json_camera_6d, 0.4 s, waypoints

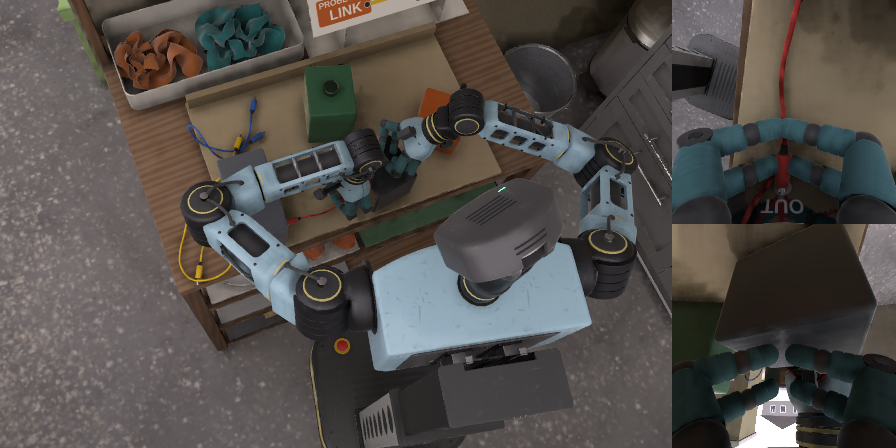R 95 -137 1419, -68 32 66, 16 94 -29, 4, tips 18 -11 106, 19 9 105, -19 13 108, -19 -12 108. L 13 -51 1472, -18 38 91, -54 -81 23, 0, tips 19 3 109, 19 -6 109, -19 -11 108, -19 10 108. Base. Camera 2285, 7 -33 -94
{"right": {"position": [0.095, -0.137, 1.419], "rotation": [0.719, 0.090, 0.689, 0.162, 0.942, -0.293], "gripper": 0.004, "thumb": [0.018, -0.011, 0.106], "index": [0.019, 0.009, 0.105], "middle": [-0.019, 0.013, 0.108], "ring": [-0.019, -0.012, 0.108]}, "left": {"position": [0.013, -0.051, 1.472], "rotation": [-0.823, 0.449, -0.348, -0.540, -0.809, 0.234], "gripper": 0.000, "thumb": [0.019, 0.003, 0.109], "index": [0.019, -0.006, 0.109], "middle": [-0.019, -0.011, 0.108], "ring": [-0.019, 0.010, 0.108]}, "base": [0.000, 0.000, 0.000]}

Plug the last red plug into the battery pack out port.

{"right": {"position": [0.096, -0.132, 1.429], "rotation": [0.711, 0.107, 0.695, 0.161, 0.937, -0.309], "gripper": 0.010, "thumb": [0.019, -0.012, 0.108], "index": [0.019, 0.012, 0.108], "middle": [-0.019, 0.012, 0.108], "ring": [-0.019, -0.012, 0.108]}, "left": {"position": [0.024, -0.058, 1.474], "rotation": [-0.823, 0.448, -0.350, -0.540, -0.809, 0.234], "gripper": 0.000, "thumb": [0.019, -0.009, 0.098], "index": [0.019, 0.012, 0.093], "middle": [-0.019, 0.005, 0.094], "ring": [-0.019, -0.005, 0.095]}, "base": [0.000, 0.000, 0.000]}
